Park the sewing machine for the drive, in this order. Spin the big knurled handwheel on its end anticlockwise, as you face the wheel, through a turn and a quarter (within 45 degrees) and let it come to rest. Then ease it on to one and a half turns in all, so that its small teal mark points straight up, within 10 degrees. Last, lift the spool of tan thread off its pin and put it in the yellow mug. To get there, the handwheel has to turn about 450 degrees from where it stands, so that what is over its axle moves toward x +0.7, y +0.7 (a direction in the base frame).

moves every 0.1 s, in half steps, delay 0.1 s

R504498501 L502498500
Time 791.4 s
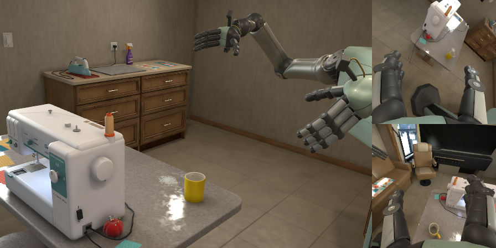C518 R526534567454527415411487543126t500425645i523574647m500574647r477574647e613561652 L568553434434560545525462589126t500576645i523426647m500426647r477426647e652562368

R502502500 L502502500
R502512500e498514500 L504514501e500514500
R502526500e498530500 L504528499e500528500
R504538501e498542500 L502538498e500538500
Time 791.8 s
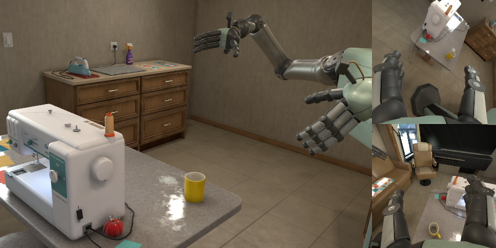C518 R526536567454527415411487543126t500425645i523574647m500574647r477574647e614562652 L568555434434560545525462589126t500576645i523426647m500426647r477426647e652563368

R504546499e502546500 L502546500e500546500
R502554498e504550501 L502552500e500554502
R502550500e502548500 L502550500e500550502
R504544501e500546500 L502544500e500544500
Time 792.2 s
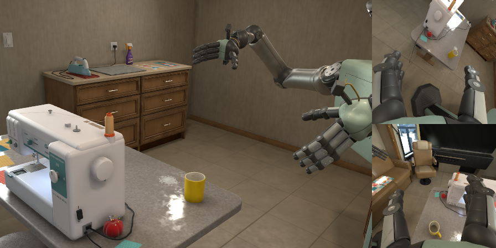C518 R526547567454527415411487544126t500425645i523574647m500574647r477574647e614572652 L568566434434560545525462589126t500576645i523426647m500426647r477426647e652574368

R504542501e498544500 L504542501e500542500
R504540501e498544500 L504540499e500542500
R502540498e498542500 L502540498e500540500
R502542498e498544500 L502540500e500540500
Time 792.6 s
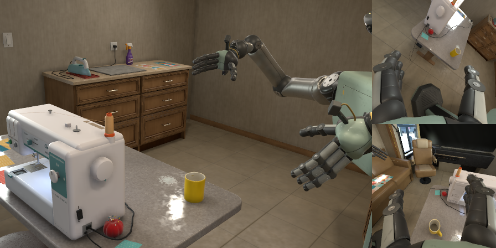C518 R526556567454527415411487544126t500425645i523574647m500574647r477574647e614582652 L568576434434560545525462589126t500576645i523426647m500426647r477426647e652584368

R502538500e498542500 L502538500e500538500
R504538501e498540500 L502538500e500538500
R504536501e498538500 L502538500e500538500
R502530500e494536499 L504530501e500530498
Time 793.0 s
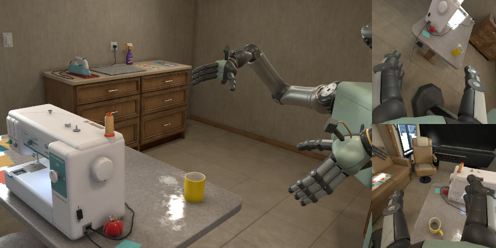C518 R526566567455527415411487543126t500425645i523574647m500574647r477574647e614591652 L568585434434560545525462589126t500576645i523426647m500426647r477426647e652593368

R502516500e492526498 L504516501e498518498
hold
hold
hold
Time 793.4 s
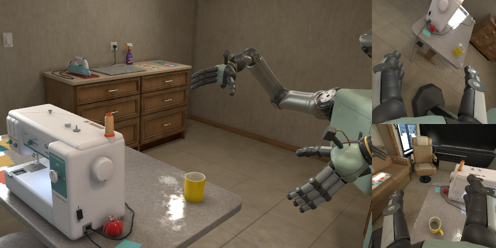C518 R526568567454527415411487543126t500425645i523574647m500574647r477574647e613596652 L568588434434560544525462589126t500576645i523426647m500426647r477426647e652597368

hold
hold
L478508506514506503500t500497500i500503500m500503500r500503500e513524505
L452518515531512506500t500493500i500507500m500507500r500507500e524544511
R502500498 L426530522549516508500t500490500i500509500m500509500r500509500e529562516
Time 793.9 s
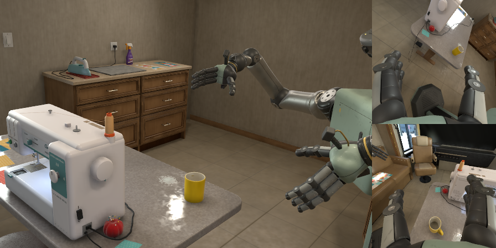C518 R526569568454527415411487544126t500425645i523574647m500574647r477574647e613596652 L566588435434558548527458587126t500575645i523427647m500427647r477427647e653599368

L409536529561518512500t500490500i500510500m500510500r500510500
L404538530561512512500t500491500i500510500m500510500r500510500
L408536531555506511500t500493500i500504500m500504500r500504500
L416532530545504509500i500504500m500504500r500504500e473504501
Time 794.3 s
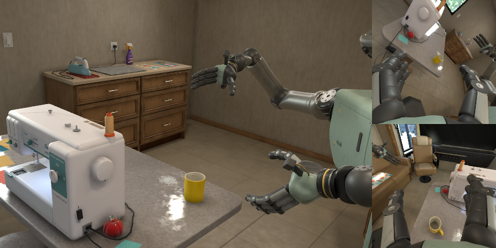C518 R526569567454527415411487544126t500425645i523574647m500574647r477574647e613596652 L547595442439529574540430560106t500563645i523439647m500439647r477439647e656610371

L425530528538500505500t500499501e464486495
L429528527532498502500t500504500i500500499m500500499r500500499e453510503
L427528526528496502500t500501499i500501500m500501500r500501500e435548520
L422526531522496500500t500498499e426566532
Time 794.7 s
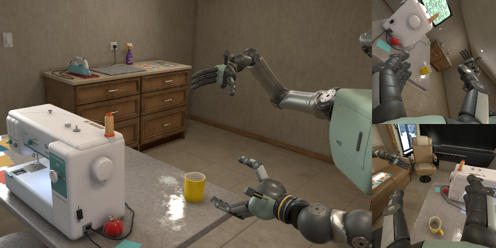C518 R526569567454527415411487544126t500425645i523574647m500574647r477574647e613596652 L532600448440506580543419539100t500561646i523443647m500443647r477443647e648610371

L415528536518494500500t500486501i500507501m500507501r500507501e418566541
L408530543510492500500t500498500i500501500m500501500r500501500e411560550
L401532548500490500500i500499500m500499500r500499500e404550554
L400530550487490504500t500504499e402530554
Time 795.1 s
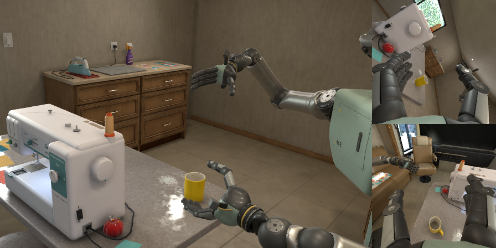C518 R526569567454527415411487544126t500425645i523574647m500574647r477574647e613596652 L511607456438493578543413527091t500555646i523446647m500446647r477446647e631624380

L400530550476490507500t500502499
L400528550467488514500
L409524547462488519500
L429518539463492521500e431474529
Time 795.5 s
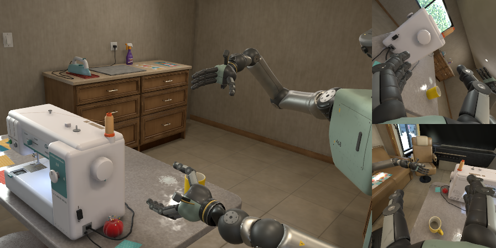C518 R526569567454527415411487544126t500425645i523574647m500574647r477574647e614596652 L489614467432501574545422542097t500559645i523444647m500444647r477444647e610627391

L442512533467494522500e444458513
L447510528469494522500e447436502
L452510527469494522500e445418499
L457510522471496525500e446412504
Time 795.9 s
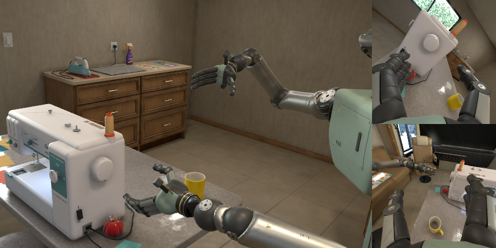C518 R526569567454527415411487544126t500425645i523574647m500574647r477574647e614596652 L474618475428507569554442562098t500559645i523444647m500444647r477443647e597619394

L459508520472498527500e446414514
L461508523472498527500e446424528
L463508523472498527500e445434540
L460510527469500533500e439438559
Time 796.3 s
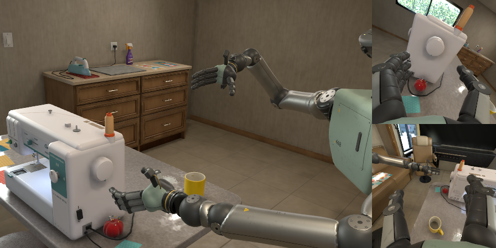C518 R526569567454527415411487544126t500425645i523574647m500574647r477574647e614596652 L464620480425507566561468573098t500559645i523444647m500444647r477443647e586601397

L455512532464500538500e436448577
L455512534463502542500e439464592
L459512533466504540500e446482599
L466506528471504535500e457506591
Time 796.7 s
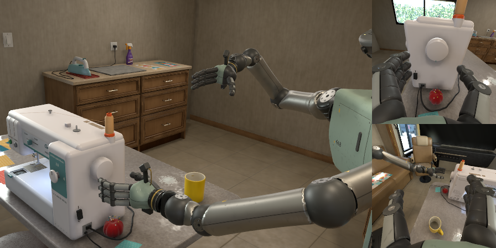C518 R526569567454527415411487544126t500425645i523574647m500574647r477574647e614596652 L455623485424504565565500576098t500559645i523444647m500444647r477443647e573589412

L482504519481502523500e478514557
L496502507e491514525
Le496508509
hold
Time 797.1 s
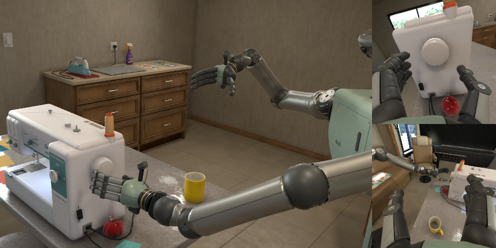C518 R526569568454527415411487544126t500425645i523574647m500574647r477574647e614596652 L449624491425500567564528572098t500559645i523444647m500444647r477443647e568589424

L504500499500500500500
Lt500497500
L498492508t500494500i500504500m500504500r500504500
L492484519
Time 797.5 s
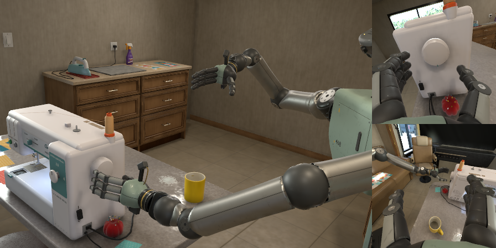C518 R526569568454527415411487544126t500425645i523574647m500574647r477574647e614596652 L449624491425500567564528572097t500559645i523444647m500444647r477443647e567589424

L484480527i500504500m500504500r500504500
L482484529i500504500m500504500r500504500
L483492523i500504500m500504500r500504500
L484496517t500498500i500504500m500504500r500504500
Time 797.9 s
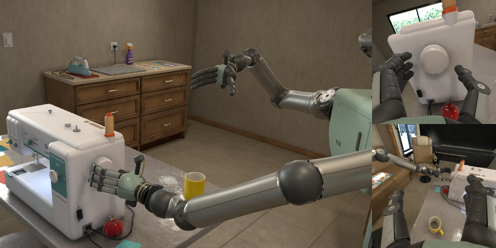C518 R526569568454527415411487544126t500425645i523574647m500574647r477574647e614596652 L445621496426500567564528572088t500553645i523448647m500448647r477448647e566590429

L490496510t500497500i500504500m500504500r500504500
L495498507t500496500i500504500m500504500r500504500
Lt500496500i500505500m500505500r500505500
L500496498t500496500i500505500m500505500r500505500
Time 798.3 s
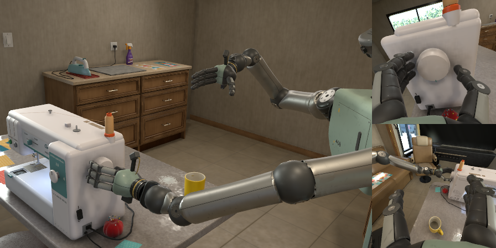C518 R526569568455527415411487543126t500425645i523574647m500574647r477574647e614596652 L442621499426500567564527572081t500551645i523453647m500453647r477453647e565592434

Lt500496500i500505500m500505500r500505500
L504498499i500505500m500505500r500505500
Lt500496500i500505500m500500499r500505500
Lt500496500i500505500m500499500r500505500
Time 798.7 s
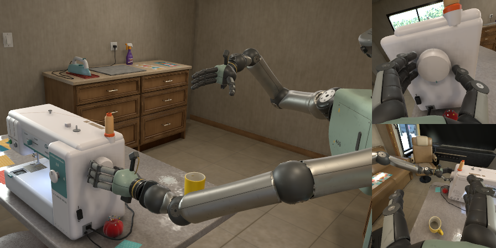C518 R526569568455527415411487543126t500425645i523574647m500574647r477574647e614596652 L442621499425500567564528572073t500547645i523458647m500457647r477458647e565593435

Lt500496500i500505500r500505500
Lt500495500i500505500r500505500
Lt500495500i500500499r500501500
Lt500498500i500501500r500501500
Lt500490499i500506499m500505500r500506499
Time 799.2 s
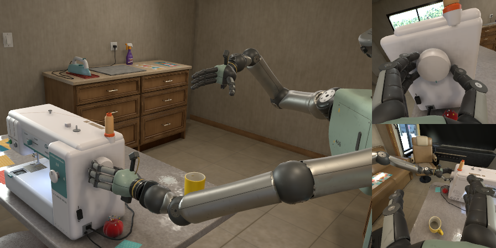C518 R526569568454527415411487544126t500425645i523574647m500574647r477574647e614596652 L442621500425500567564528572070t500543645i523462647m500455647r477462647e565593435

Lt500482497i500511498m500510499r500511498
L505496497t500478496i500513498m500513499r500513498
L507494495
Lt500477496i500514498m500513499r500514498
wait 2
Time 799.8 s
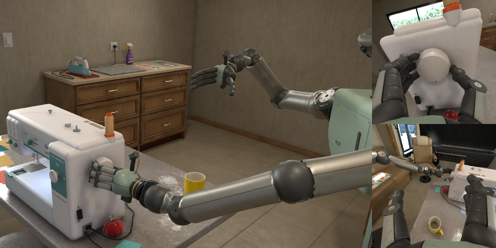C518 R526569568455527415411487544126t500425645i523574647m500574647r477574647e614596652 L442621500425500567564527572066t500541645i523464646m500457647r477464647e565592434

L507494497517500485500
L507494495537500469500
L507494495559500451500
L505494495574500435500
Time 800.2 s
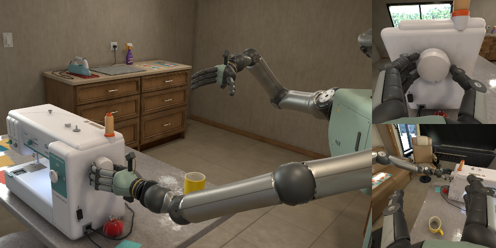C518 R526569568455527415411487544126t500425645i523574647m500574647r477574647e614596652 L442621500425500567567503575066t500541645i523464646m500457647r477464647e565593433

L505496495582500429500
L505496495584498427500
L505496493584498425500
L505498493584500427500
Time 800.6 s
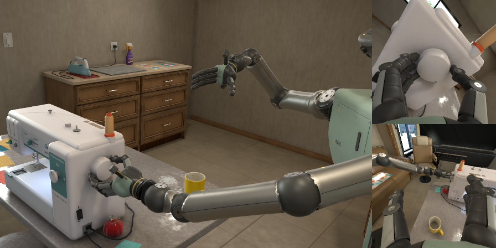C518 R526569568455527415411487543126t500425645i523574647m500574647r477574647e614596652 L442620500425500566547430553066t500541645i523464646m500457647r477464647e567597430

L505498493584500427500
L505498493582498427500
L505500493582498427500
L505500493584498427500
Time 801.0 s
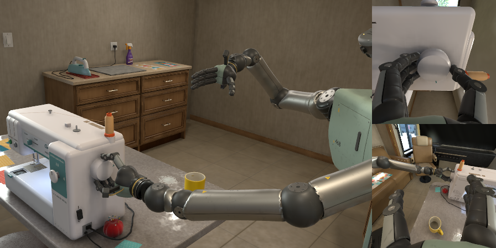C518 R526569568455527415411487543126t500425645i523574647m500574647r477574647e614596652 L442620500425500567498400498066t500541645i523464647m500457647r477464647e569603428

L505502493584498427500
L505502493584500427500
L505502493584500427500
L505502493584498425500
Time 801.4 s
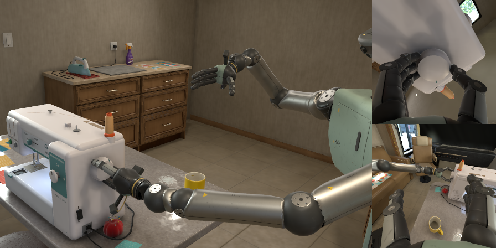C518 R526569568455527415411487543126t500425645i523574647m500574647r477574647e614596652 L442620500426500567450434444066t500541645i523465647m500458647r477465647e570609429

L505504493582498427500
L505504493584498427500
L505504493584498427500
L505506495582498427500
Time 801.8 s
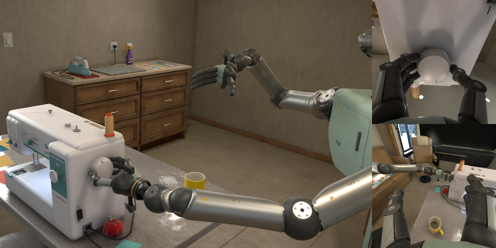C518 R526569568455527415411487544126t500425645i523574647m500574647r477574647e614596652 L442620499426499567433511426066t500542645i523465647m500458647r477465647e571614432

L507506495582498425500
L507506495582498425500
L507506495584498425500
L507506495582498425500
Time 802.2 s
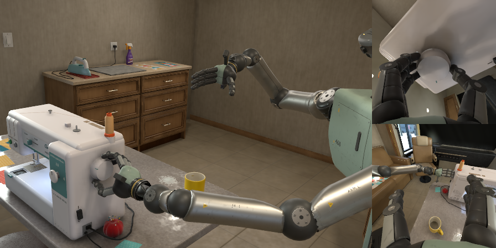C518 R526569568455527415411487543126t500425645i523574647m500574647r477574647e614596652 L442620499426499567455574451066t500542645i523465647m500458647r477465647e572618437

L507506495582498425500
L509506498582498425500
L509506498583498423500
L509506498582500425500
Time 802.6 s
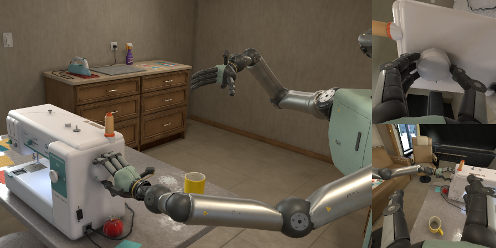C518 R526569568454527415411487544126t500425645i523574647m500574647r477574647e614596652 L442620499425499566512598515066t500541645i523464646m500457647r477465647e572621443

L509506498582500425500
L509506498582500425500
L509506498582498425500
L509506498582498425500
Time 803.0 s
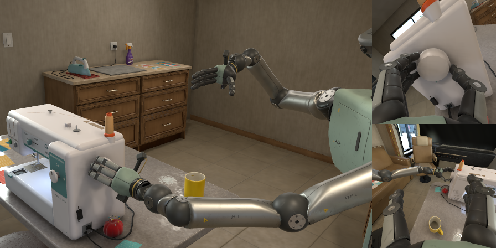C518 R526569568454527415411487544126t500425645i523574647m500574647r477574647e614596652 L442620499425499567556553564066t500541645i523464647m500457647r477465647e572621449

L509506498584500425500
L509506498582500427500
L509506498582500425500
L509506498582498425500
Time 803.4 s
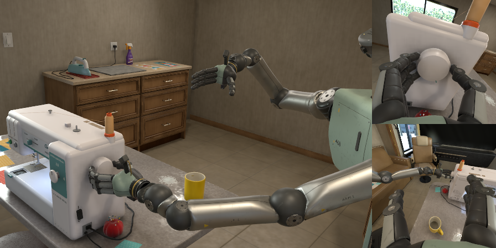C518 R526569568454527415411487544126t500425645i523574647m500574647r477574647e614596652 L442619499425499567566484574066t500541645i523464647m500457647r477465647e571621455

L509506498582498425500
L508508500580500426500
L508508500567500438500
L508508500548500454500
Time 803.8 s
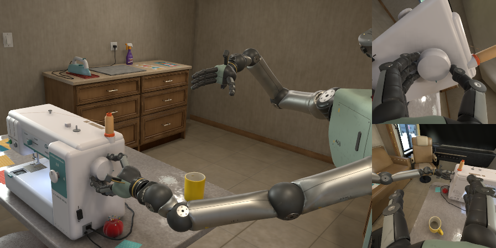C518 R526569568454527415411487544126t500425645i523574647m500574647r477574647e614596652 L442619499425499567533413536066t500541645i523464647m500457647r477465647e571620460

L508508500525500474500
hold
hold
Lt500482497i500509499m500508500r500509499
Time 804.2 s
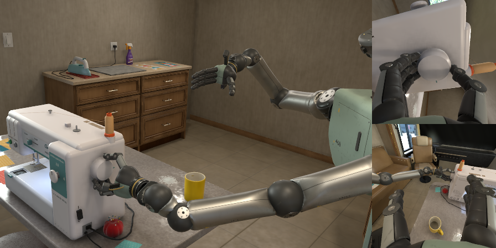C518 R526569568455527415411487543126t500425645i523574647m500574647r477574647e614596652 L442619499425499566520404521066t500542645i523465647m500458647r477465647e571619462

Lt500494500i500503500m500503500r500503500
Lt500501500i500499500m500499500r500499500
hold
Li500499500m500498500r500498500
L506502499495500503500t500499500i500499500m500498500
L506502499478500518500t500501500i500497500m500496500r500496500
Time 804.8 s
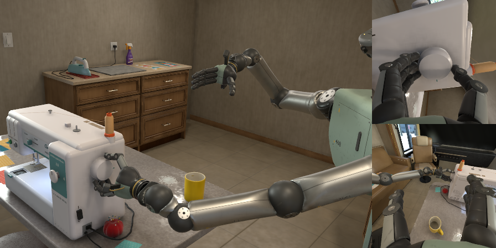C518 R526569568454527415411487544126t500425645i523574647m500574647r477574647e614596652 L442620499425500566519404521071t500545645i523463647m500457647r477465647e571620463

L504502499460500537500t500505500i500490500m500493500r500491500
L503500496442502554500t500509500i500487500m500491500r500487500
L503500495431502562500t500509500i500489500m500492500r500488500
L505498497426500567500t500504500m500496500
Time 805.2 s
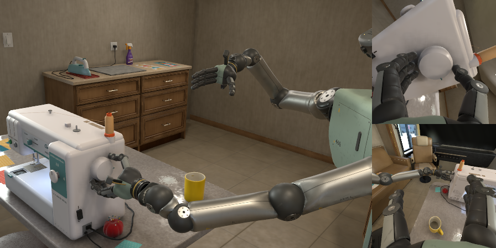C518 R526569568454527415411487544126t500425645i523574647m500574647r477574647e614596652 L442620499425500567541421545081t500549645i523455647m500450647r477456647e572621460

L505498497426500567500
L503498496426502567500m500501500
L503496496426502565500m500502500
L503496496435502559500
